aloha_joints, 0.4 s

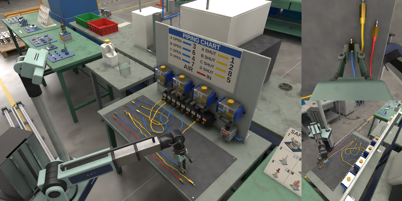R joints -34 97 102 103 -14 -91 65, 648 337 18, 22 -14 -97, -52 -85 0, 15. Torso joints 519. Base. Camera 750 -449 1125, -27 75 -61, 95 31 -4
[-0.591, 1.693, 0.102, 0.103, -0.239, -1.582, 1.127, 0.15, 0.519, 0.000, 0.000, 0.000]

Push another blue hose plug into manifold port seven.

[-0.596, 1.722, 0.103, 0.105, -0.238, -1.608, 1.117, 0.00, 0.519, 0.000, 0.000, 0.000]
